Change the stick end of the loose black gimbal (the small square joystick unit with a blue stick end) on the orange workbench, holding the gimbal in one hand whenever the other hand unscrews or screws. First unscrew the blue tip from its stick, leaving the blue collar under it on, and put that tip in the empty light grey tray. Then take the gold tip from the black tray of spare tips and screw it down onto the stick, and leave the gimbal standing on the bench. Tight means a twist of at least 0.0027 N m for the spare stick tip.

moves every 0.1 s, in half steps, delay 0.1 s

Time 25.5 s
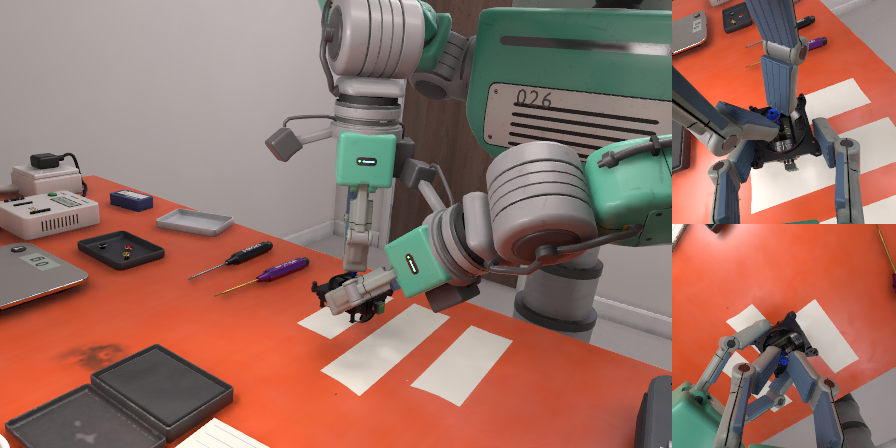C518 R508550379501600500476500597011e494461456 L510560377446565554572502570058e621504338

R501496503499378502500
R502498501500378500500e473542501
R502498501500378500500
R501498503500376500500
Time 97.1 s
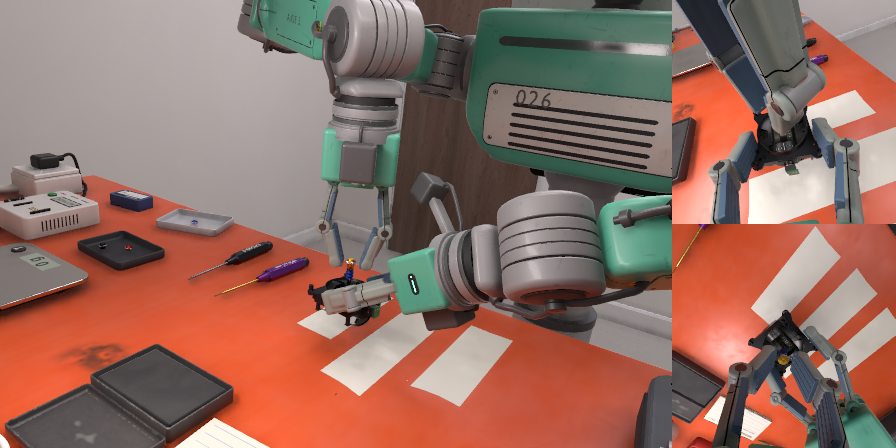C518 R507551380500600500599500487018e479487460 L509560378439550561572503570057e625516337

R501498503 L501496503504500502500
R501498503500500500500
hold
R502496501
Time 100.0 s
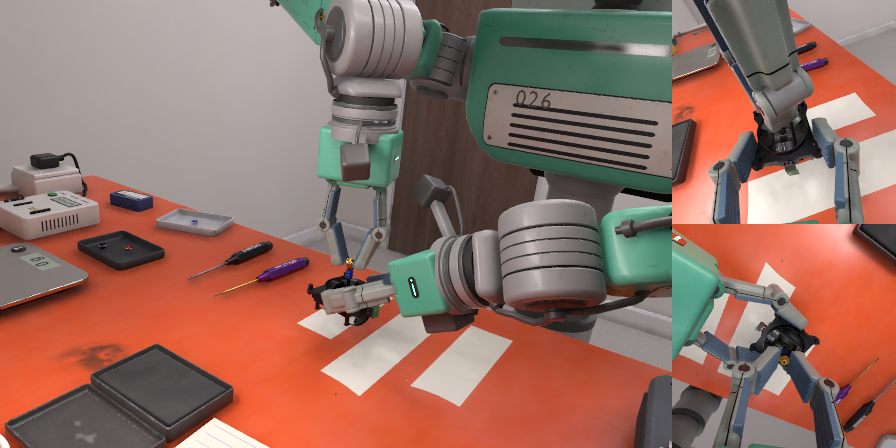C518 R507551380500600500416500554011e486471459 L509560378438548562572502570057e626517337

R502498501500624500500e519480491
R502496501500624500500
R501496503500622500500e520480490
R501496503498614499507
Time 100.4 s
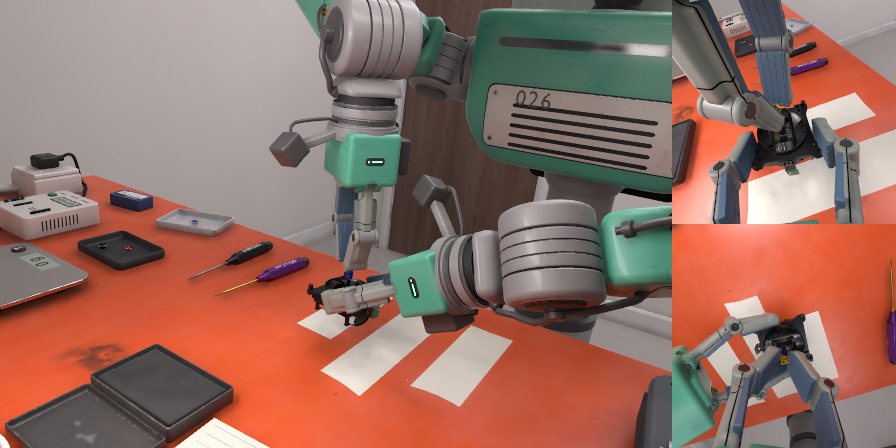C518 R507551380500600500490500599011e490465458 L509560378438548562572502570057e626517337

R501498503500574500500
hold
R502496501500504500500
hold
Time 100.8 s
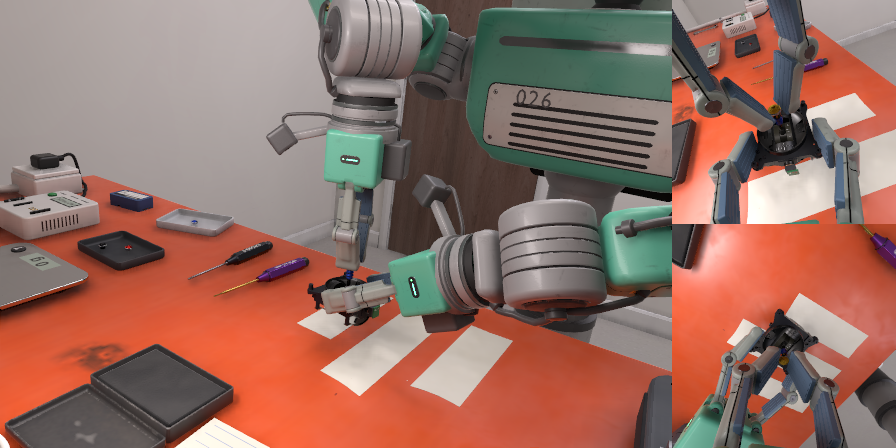C518 R507551380500600500533500595018e493462457 L509560378438548562572502570057e626517337

hold
R501498503500492500500
R501498503500450500500e485524500
R501498503500404500500
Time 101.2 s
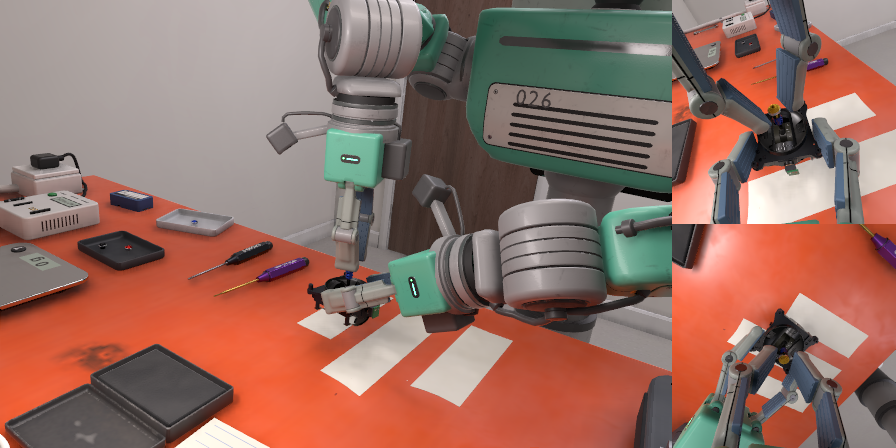C518 R507551380500600500527500596018e491464457 L509560378438548562572502570057e625517337

R500498504500382500500e475538502
R501496503499378502500
R501496503500376500500e479536501
R502496501500376500500
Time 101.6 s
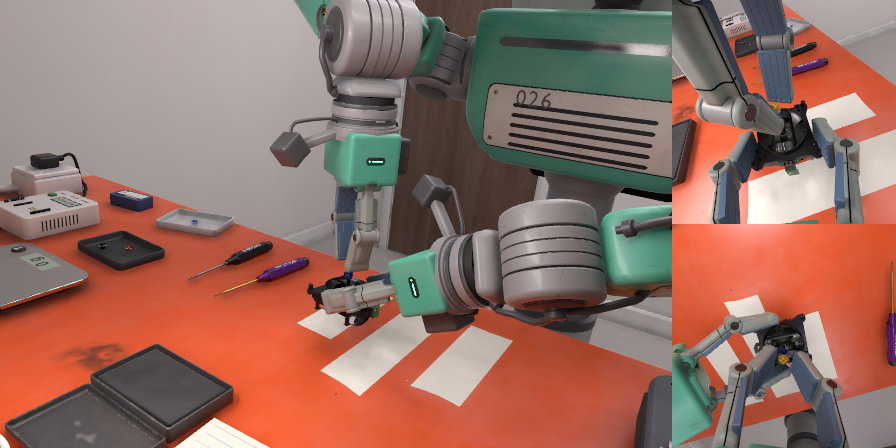C518 R507550380500600500446500584018e487469459 L509560378438549562572502570057e626517337

R502498501500378500500e483536499
R502498501500378500500
R501498503500378500500e487530499
R501496503500376500500
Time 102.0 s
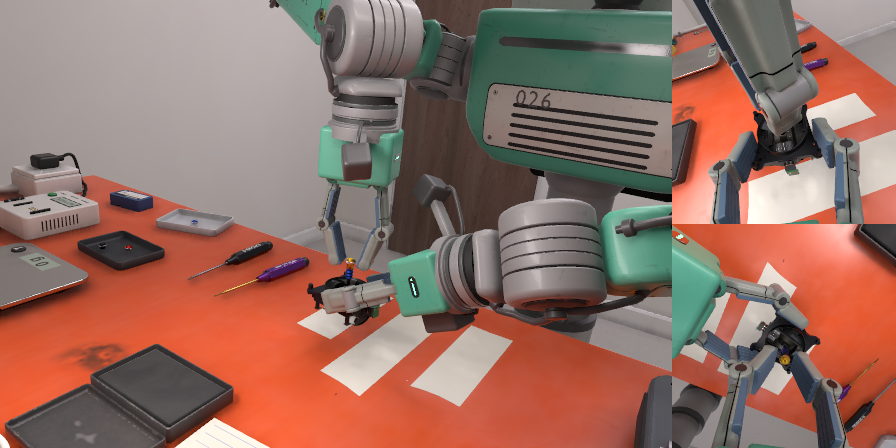C518 R507551380500600500401500511018e483475459 L509560378438549562572502570057e626517337

R501498503499376502500e490528498
R502498501499376502500
R501498503500376500500e493526497
R501496503500376500500e493528497
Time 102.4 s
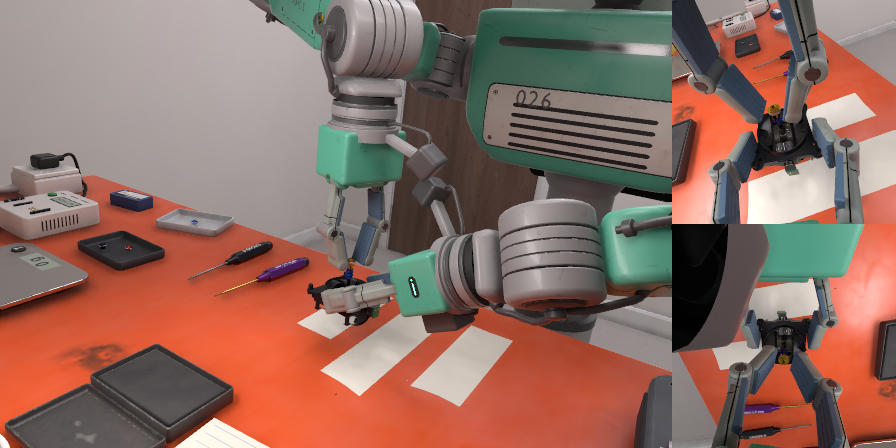C518 R507551380500600500430500429018e481479460 L509560378438549562572502570057e626517337

R501496503500378500500
R502498501500378500500e495524496
R502496501499376502500
R504498502500376500500e495526496
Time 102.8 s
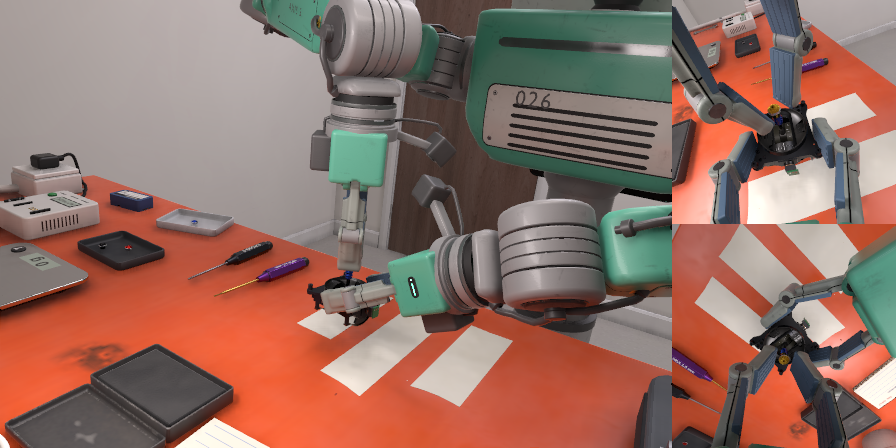C518 R507551380500600500511500401018e480483460 L509560378438549562572502570057e626517337

R501496503500376500500
R501498503500376500500e497520497
R502496501499378502500
R504498502499386502500e500516496
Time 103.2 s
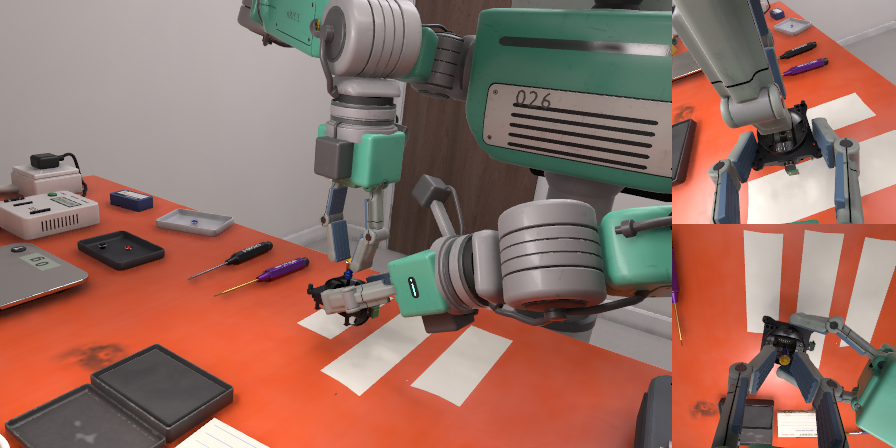C518 R507551380500600500585500447018e479486460 L509560378438549562572502570057e626517337

R503498503500426500500
R501498503
R500496500500496500500
R502496501
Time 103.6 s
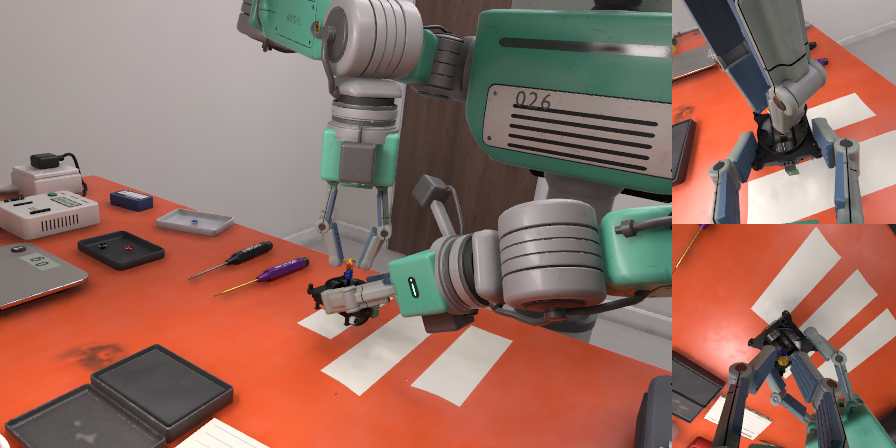C518 R507551380500600500599500488018e479487460 L509560378438549562572502570057e626517337

hold
hold
R501498503500500500491
hold
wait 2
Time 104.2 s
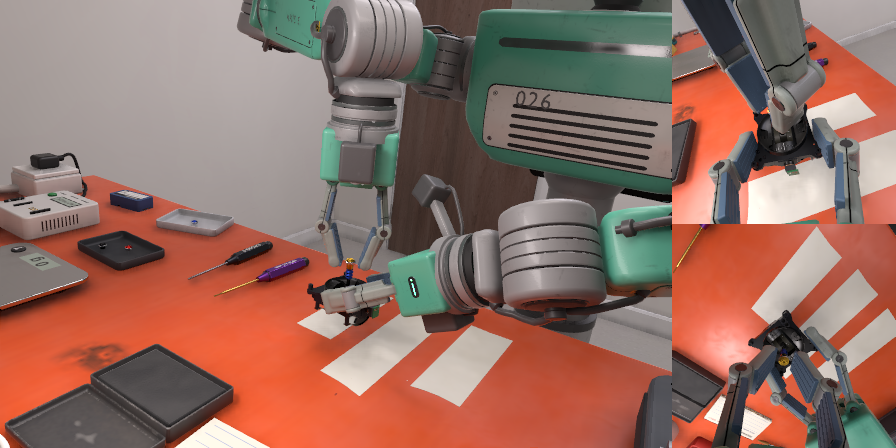C518 R507551380500600500599500488018e479487460 L509560378438549562572502570057e626517337

hold
hold
R501496503500508500500
R501496503500550500497e502502496
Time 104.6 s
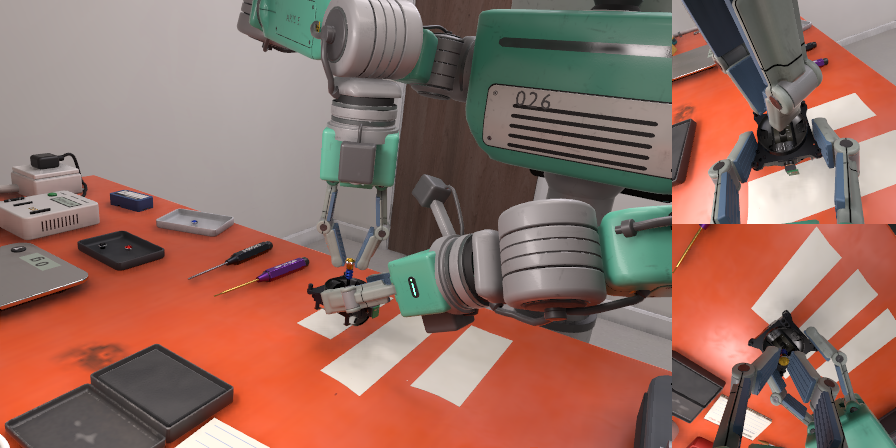C518 R507551380500600500599500486011e479487460 L509560378438549562572502570057e626517337

R502496501500594500500
R502498501499618502500e504496495
R501498503499624502500
R501498503500624500500
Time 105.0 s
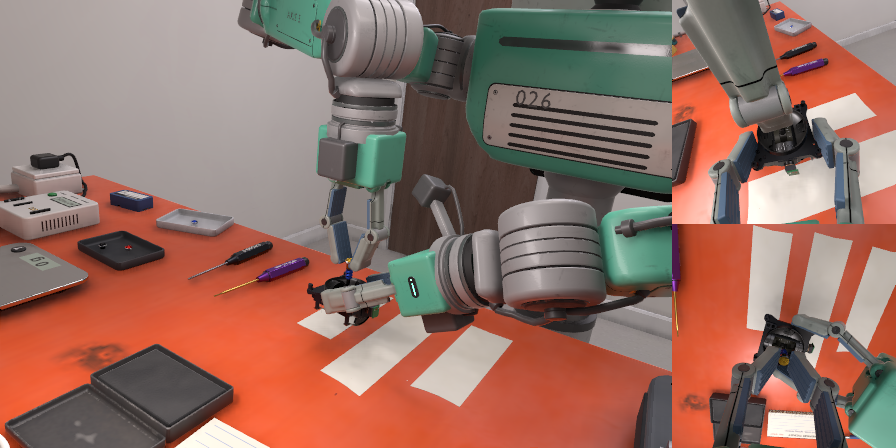C518 R507551380500600500561500421011e479485460 L509560378438549562572502570057e626517337

R501496503500622500500e507488494
R502496501500622500500
R502496501500624500500e507492494
R501496503500624500500
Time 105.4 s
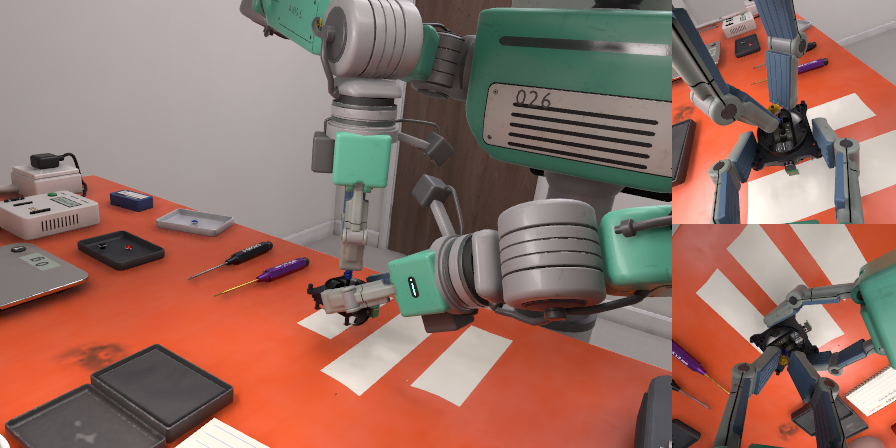C518 R507551380500600500477500403011e481482460 L509560378438548562572502570057e625517337

R501498503500624500500e509486495
R501496503499622502500e509486495
R502498501500622500500
R502498501500624500500e511484494
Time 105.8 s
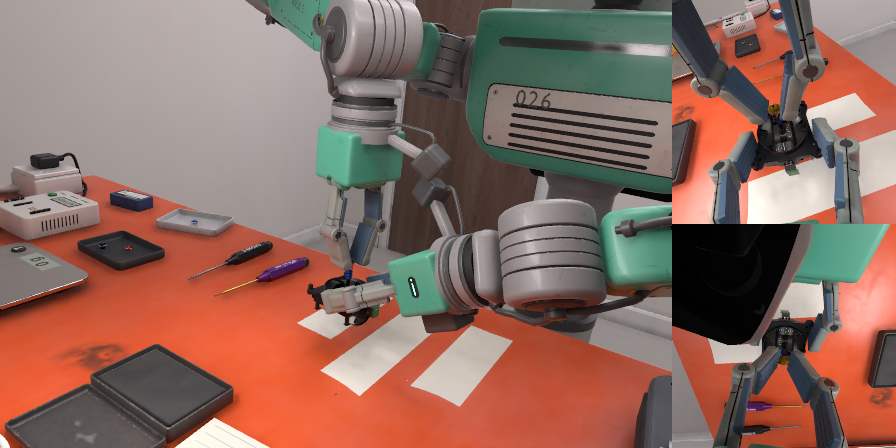C518 R507551380500600500410500457011e482477460 L509560378438549562572502570057e626517337

R502496501500624500500
R503496503500622500500e511484494
R501496503499622502500
R501498503500624500500e512486492
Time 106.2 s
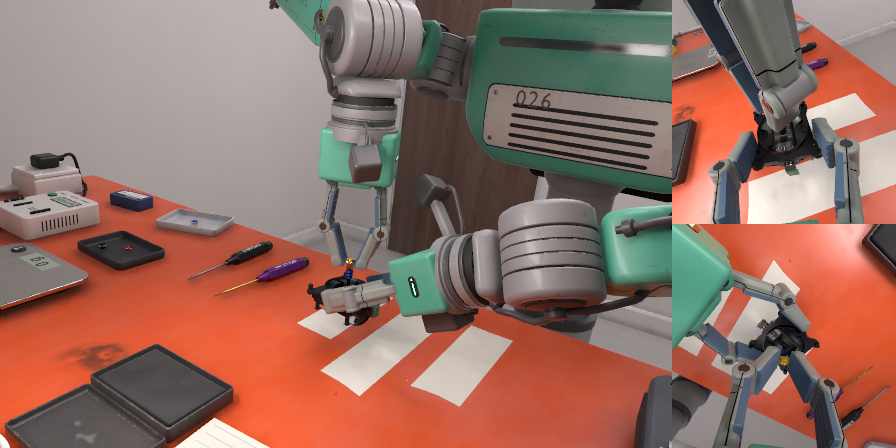C518 R507551380500600500410500544011e485472459 L509560378438548562572502570057e626517337

R502496501498624499500
R501498503498624499500e517480492
R501496503500624500500e519480491
R503496503500624500500
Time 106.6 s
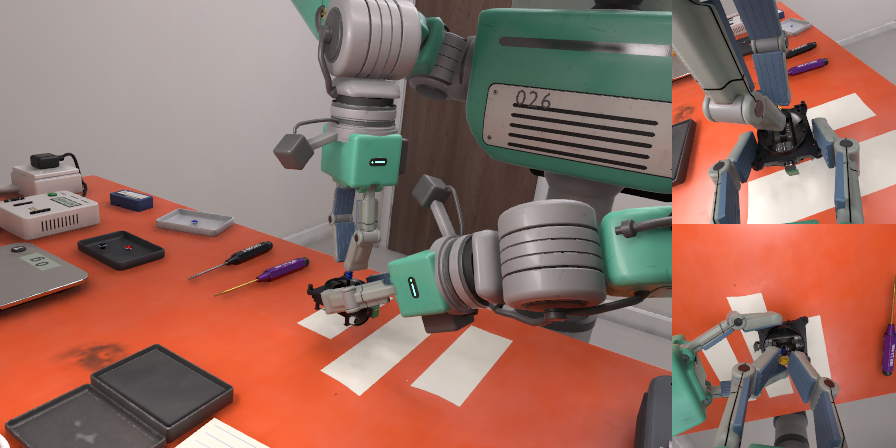C518 R507551380500600500478500598011e488467458 L509560378438548562572502570057e626517337

R502496501500614500507e521482488
R502496501500574500500
hold
hold
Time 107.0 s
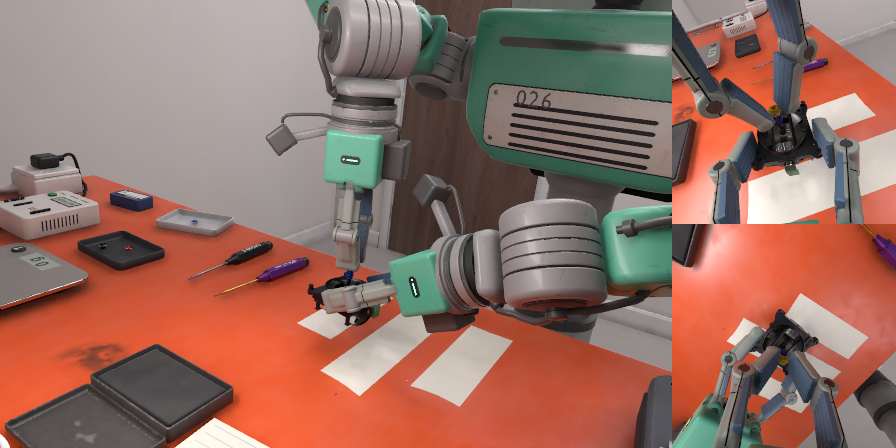C518 R507551380500600500533500595018e492463458 L509560378438548562572502570057e626517337

R501496503500500500500
hold
R501496503499492502500
R501498503499450502500
R501498503500404500500e479530501
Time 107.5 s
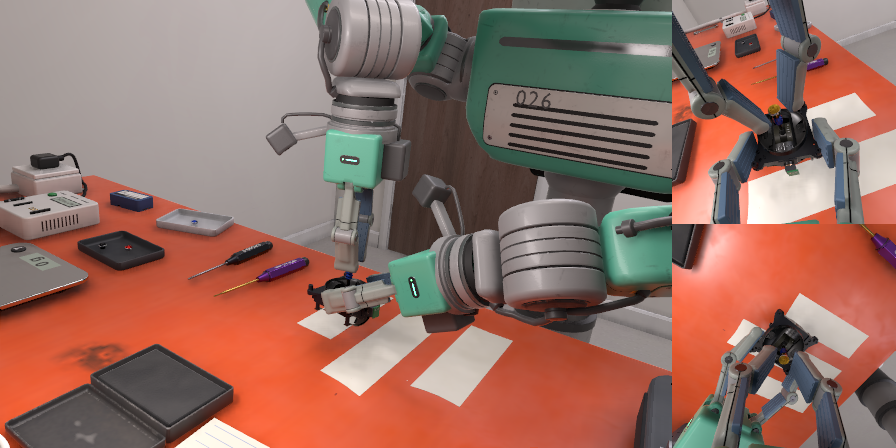C518 R507551380499600500527500596018e491464458 L509560378438548562572502570057e626517337

R501498503500382500500
R501498503500378500500e478538501
R501498503502376501500
R501498503502376501500e483536499
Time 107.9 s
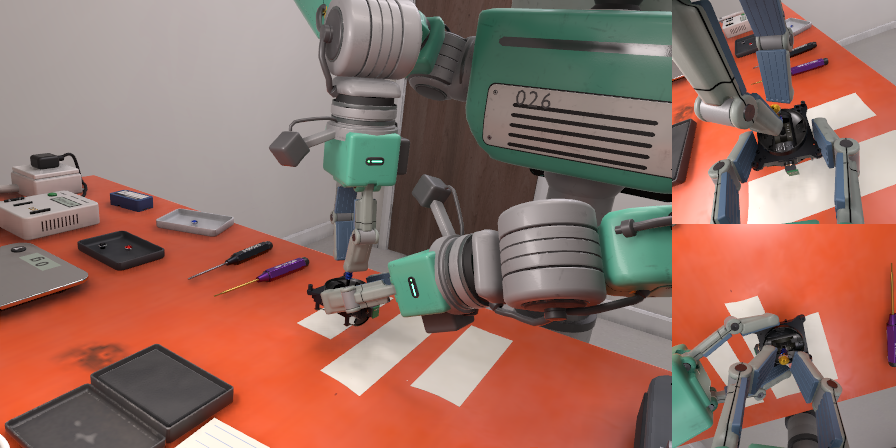C518 R507551380500600500446500584018e486470459 L509560378438549562572502570057e626517337

R502496501500378500500
R502498501500378500500e485532500
R501498503500376500500
R501496503500376500500e487532499
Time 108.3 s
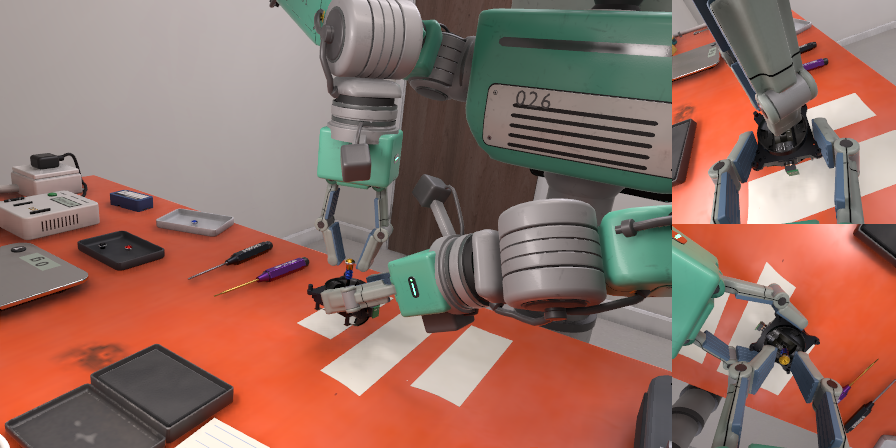C518 R507551380500600500401500511018e483475459 L509560378438549562572502570057e626517337

R501496503500376500500
R504498502500378500500e493528497
R502498501499378502500
R501498503499376502500e493526497
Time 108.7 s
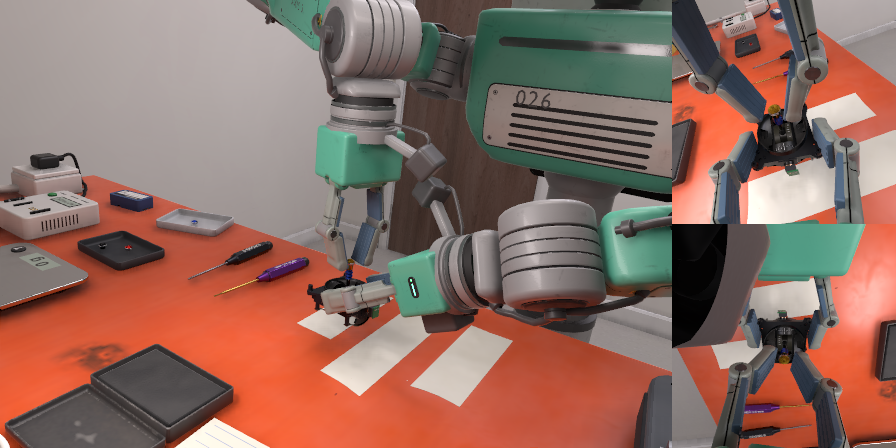C518 R507551380500600500429500429018e481480460 L509560378438549562572502570057e626517337

R501496503500376500500
R501496503500376500500e495524496
R502498501500376500500
R504498502500376500500e498520495
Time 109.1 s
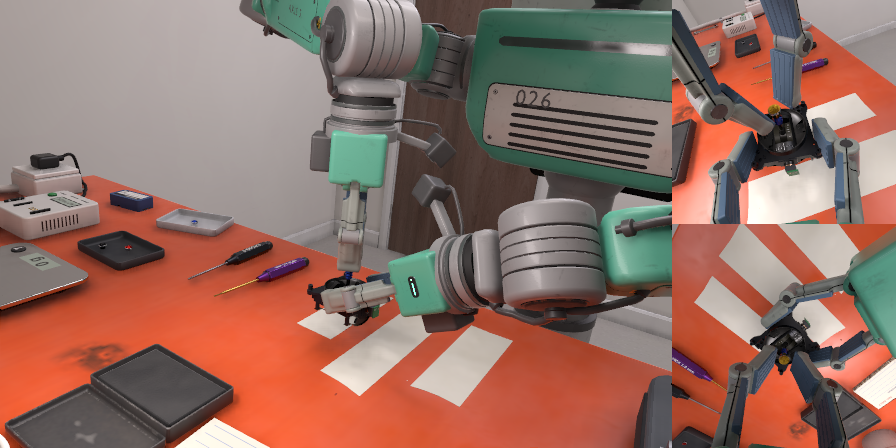C518 R507551380500600500511500401018e480484460 L509560378438549562572502570057e626517337

R502496501499376502500e498520495
R501498503499378502500
R501498503500378500500e498520495
R502496501502384501500
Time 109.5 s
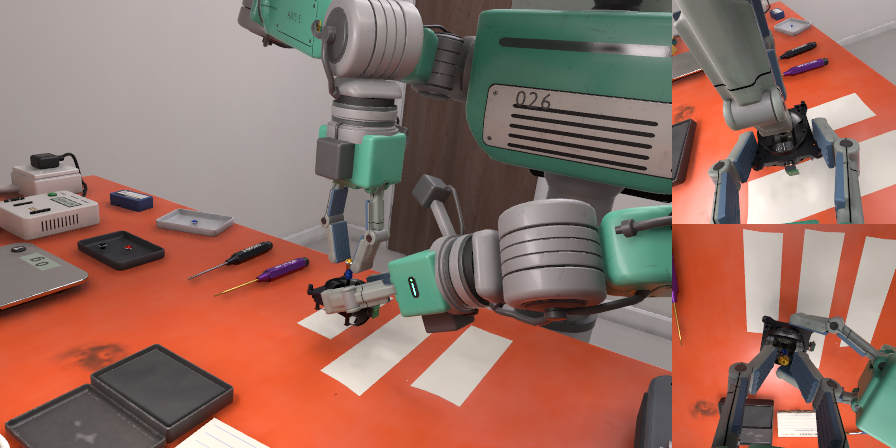C518 R507551380500600500584500446018e479487460 L509560378438549562572502570057e626517337

R501498503502426501500
R502496501500472500500e500514496
hold
hold
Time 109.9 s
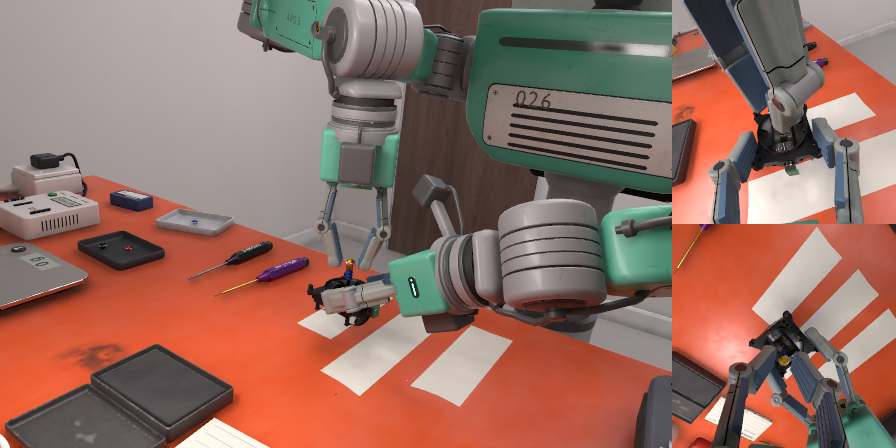C518 R507551380500600500599500488018e479488460 L509560378438548562572502570057e626517337

R501498503
R503498503500500500491
hold
R501498503
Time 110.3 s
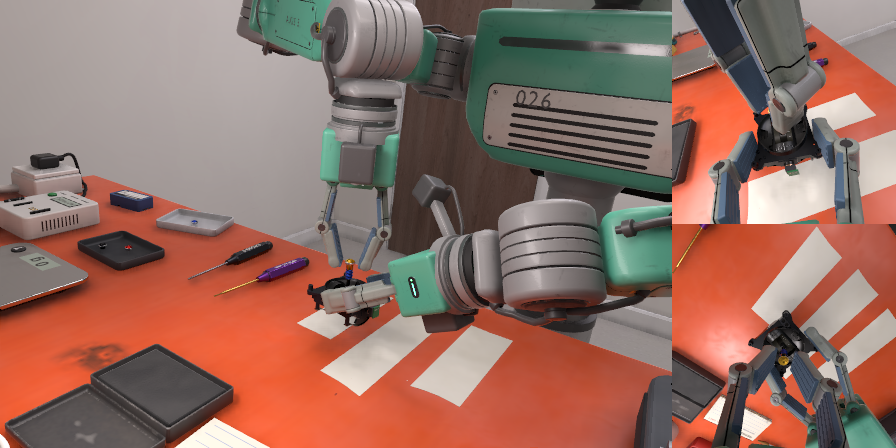C518 R507551380500600500599500488018e479488460 L509560378438549562572502570057e626517337

hold
hold
hold
R501498503500508500500
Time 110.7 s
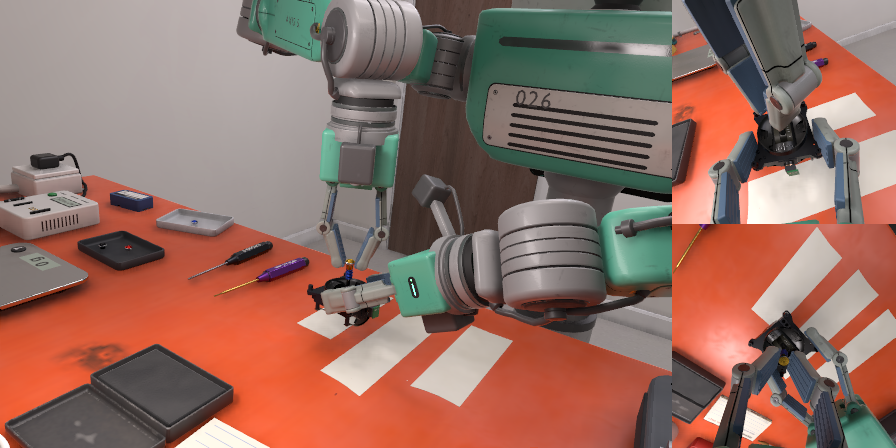C518 R507551380500600500599500488011e479488460 L509560378438549562572502570057e626517337

R502496501500550500497
R502496501499594502500e506488496
R502496501499618502500
R503498503498622499500e504492495
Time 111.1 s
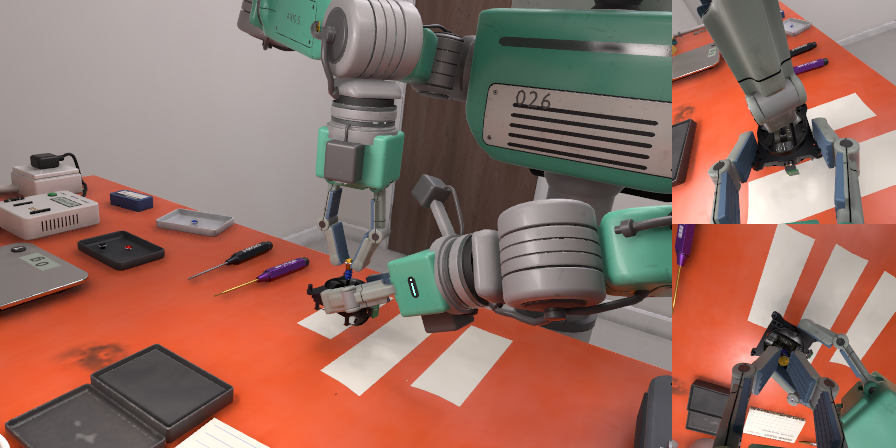C518 R507551380499600500577500437011e479486460 L509560378438548562572502570057e626517337

R501498503498624499500
R501498503500624500500e504496495
R502496501500624500500
R502498501500622500500e507492494
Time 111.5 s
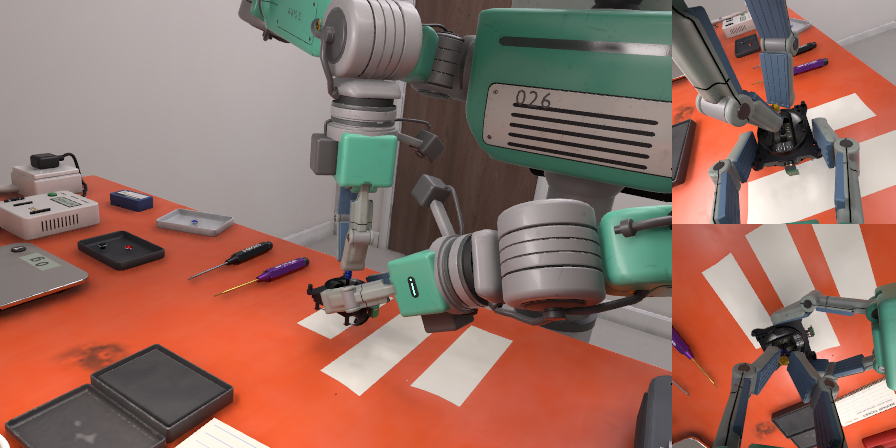C518 R507551380500600500498500400011e480483460 L509560378439549562572502570057e625517337

R501496503500622500500
R501496503500624500500e509486495
R501496503500624500500
R502498501500624500500e510488493
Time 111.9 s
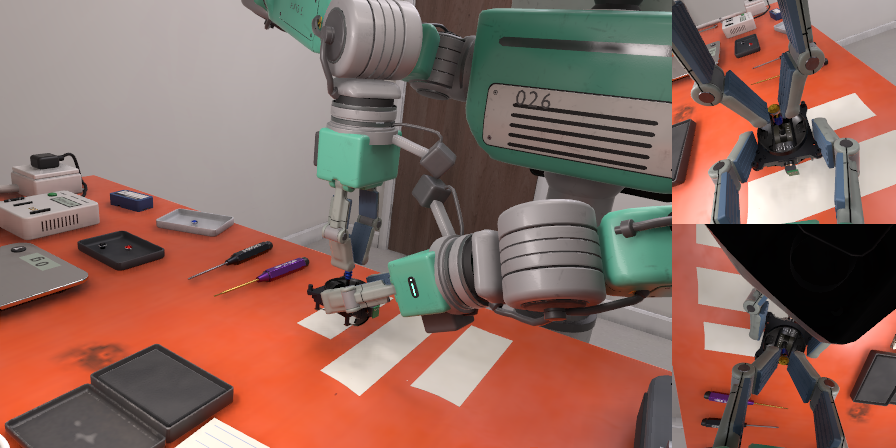C518 R507551380500600500421500438011e482479460 L509560378439549562572502569057e625517337

R502498501500624500500
R504498502500624500500e511484494
R501498503500622500500
R501498503500624500500e511486494
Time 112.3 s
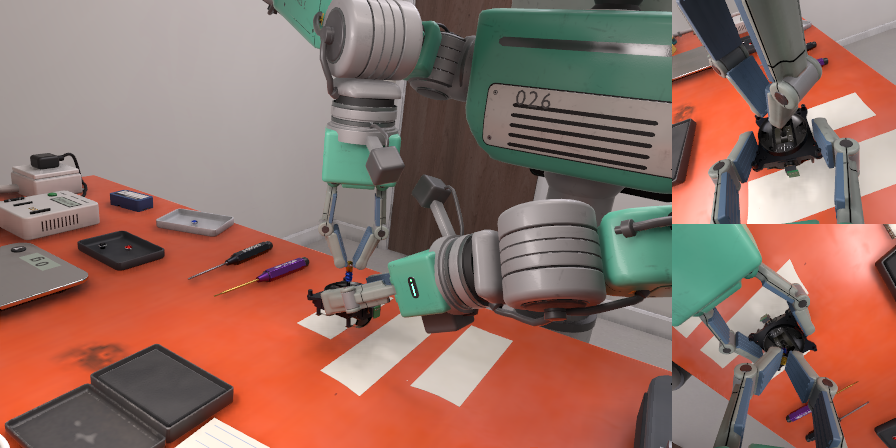C518 R507551380500600500403500522007e484474459 L509560378438549562572502570057e626517337

R501498503500624500500
R502496501498618499500e514482493
R504496502499578502500
R503496503500530500500
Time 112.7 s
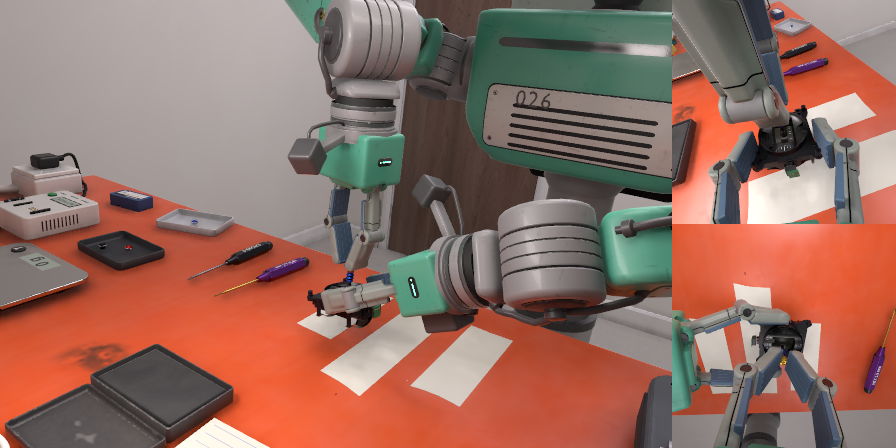C518 R507551380500600500446500584007e487470459 L509560378438548562572502570057e626517337

R501498503500504500500
hold
R501496503500500500500
R501496503500500500517
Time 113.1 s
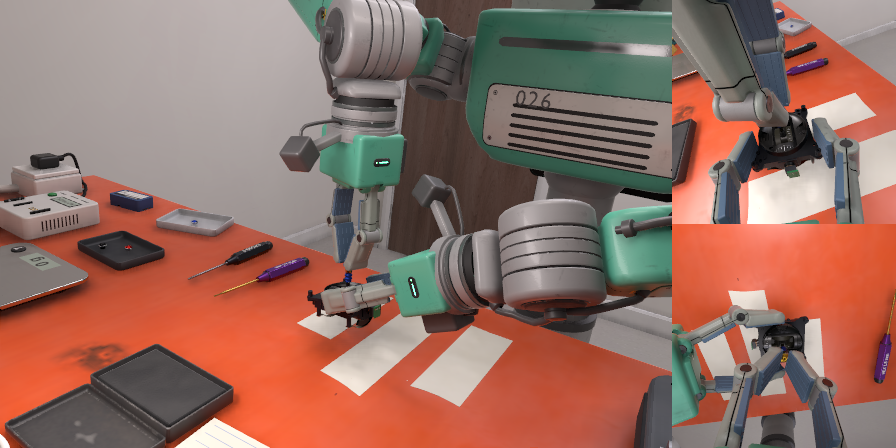C518 R507551380500600500448500585007e487469459 L509560378438549562572502570057e626517337

R499478506 L510498498492498503500
R495454511 L522502490484492506500
R481442535 L533506482474488508500
R463448565e468478564 L539510478470486508500
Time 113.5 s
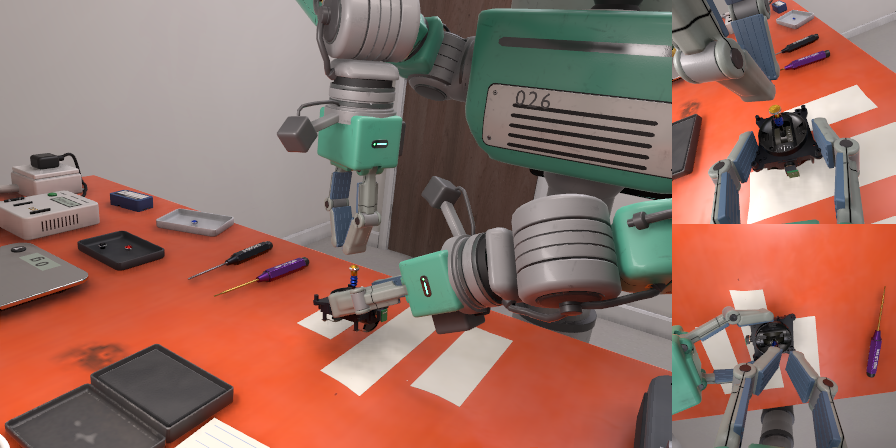C518 R505544383500600500448500585024e486465463 L513562376434552554568512572057e630512334

R449462582e457486579 L535514481470488508500
R447474586e460490581 L528518487475490506500
R453482577e469492572 L518518491485494504500
R461484566e474498561 L508516497493498501500
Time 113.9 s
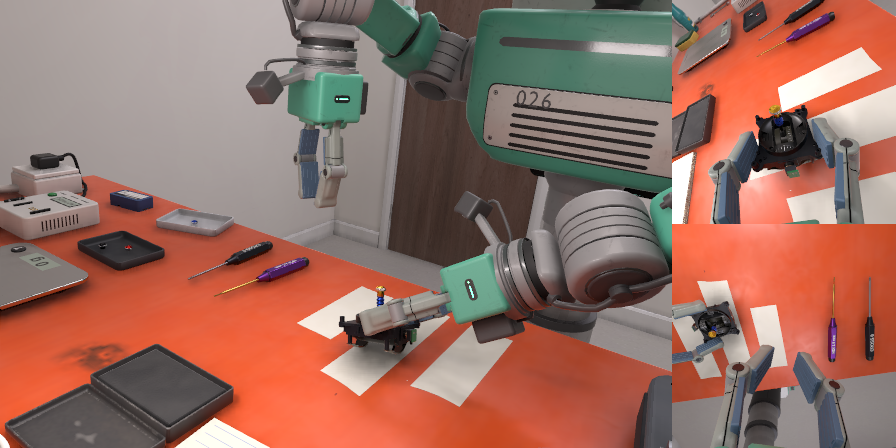C518 R495538400500600499448500585024e478462481 L519565372428557539562528574057e634500333

R467486553e479502550 L504514500
R473488543 L501516503500500500525
R485492528 L502510501500500500500
R497494512 L502502501
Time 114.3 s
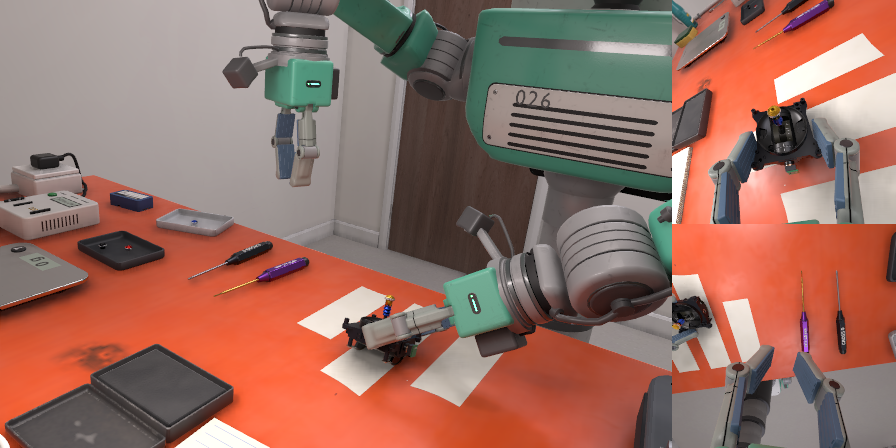C518 R488536409500600500448500585024e474461491 L519568372427557539561528574057e633502333

hold
hold
hold
R502496501
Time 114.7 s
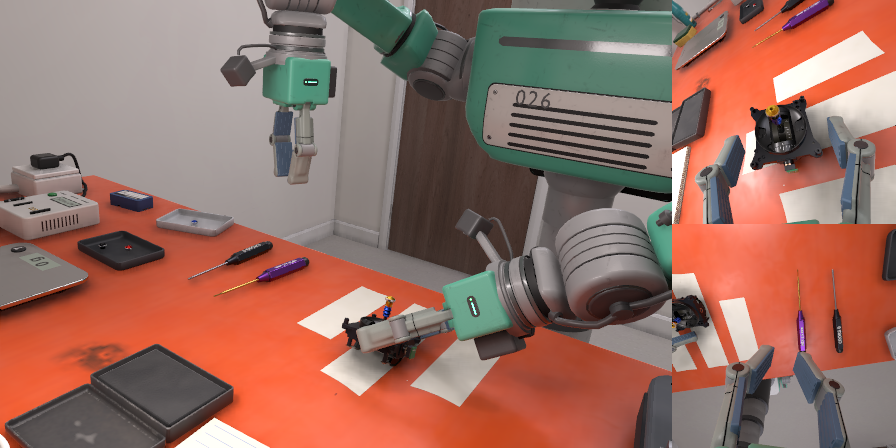C518 R488536409500600500448500585024e474461491 L519569372427557539561528574082e633502333

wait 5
R504498500
hold
hold
hold
